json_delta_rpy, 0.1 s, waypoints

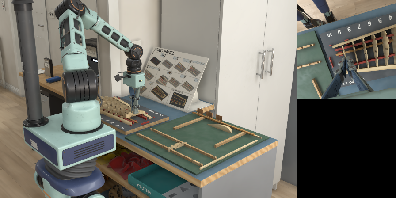R 449 229 72, 0 0 -100, -1 100 0, 2. Base. Camera -592 -1081 701, 62 72 -33, 76 -65 -1

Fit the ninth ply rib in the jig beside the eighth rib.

{"arm": {"position": {"x": 0.0, "y": 0.0, "z": -12.0}, "rotation": {"roll": 0.1, "pitch": 0.1, "yaw": 0.2}, "grip": 0.00}, "base": {"forward": -0.8, "left": -0.2, "turn_left": 0.0}}
